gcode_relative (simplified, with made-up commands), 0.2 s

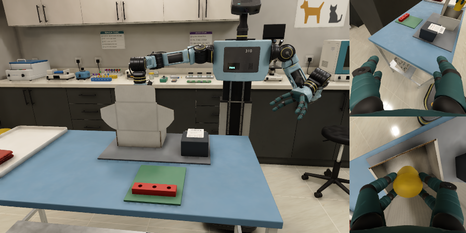R 472 -488 174, 0 1 -100, 31 95 1, 40, tips 19 -28 130, 19 29 131, -19 28 130, -19 -27 130. L 486 170 201, 47 -67 -57, -82 -57 0, 112, tips 19 66 131, 19 -66 131, -19 -66 131, -19 66 131. Base. Camera 1505 -116 514, -92 -19 -33, -19 98 -2

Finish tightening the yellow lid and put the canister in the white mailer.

T1 G91 G1 X0.9 Y-4.1 Z-1.9 A0.0 B0.0 C0.2 S25.7
